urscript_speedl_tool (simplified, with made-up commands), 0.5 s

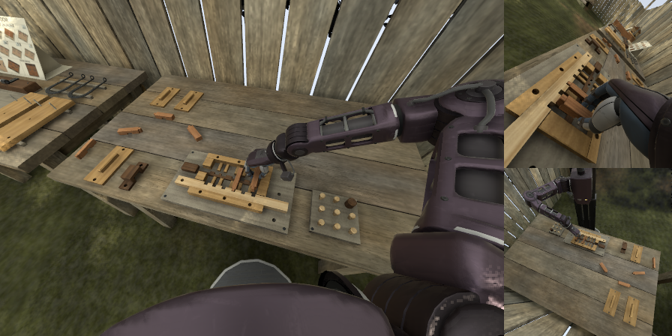R 13 459 296, -1 100 0, -96 -1 29, 15, tips 12 25 104, 20 52 106, 5 53 105, -9 36 47, -18 35 43. Base. Camera 537, 0 82 58, 100 0 0

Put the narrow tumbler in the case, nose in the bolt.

speedl(in_tool([0.002, -0.002, 0.024, -0.01, 0.02, 0.00]), a=5)
rq_move(253)
set_thumb([0.000, 0.000, 0.000])
set_index([0.000, 0.000, 0.000])
set_middle([0.000, 0.000, 0.000])
set_ring([0.000, 0.000, 0.000])
set_little([0.000, 0.000, 0.000])
set_base([0.000, 0.000, 0.000])
